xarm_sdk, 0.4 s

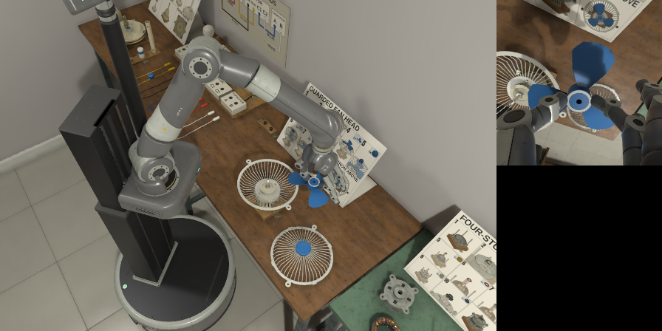R 572 158 229, 0 0 -100, 95 -31 0, 35, tips 0 -30 175, 30 94 176, 0 28 178, -30 100 175. Base. Camera 583 -671 1388, -17 57 -80, 96 29 0
arm.set_servo_cartesian([572.3, 158.1, 229.0, 179.8, -0.2, 72.1])
arm.set_gripper_position(194)
arm.move_thumb(0.0, -30.4, 175.2)
arm.move_index(30.3, 94.4, 176.1)
arm.move_middle(0.0, 27.7, 177.6)
arm.move_ring(-30.3, 100.1, 174.6)
base.move(0.0, 0.0, 0.0)

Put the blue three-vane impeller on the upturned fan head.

arm.set_servo_cartesian([470.3, 159.1, 226.3, 180.5, 0.0, 90.8])
arm.set_gripper_position(113)
arm.move_thumb(0.0, -5.0, 165.6)
arm.move_index(30.3, 94.2, 176.2)
arm.move_middle(0.0, -10.4, 160.7)
arm.move_ring(-30.3, 100.0, 174.6)
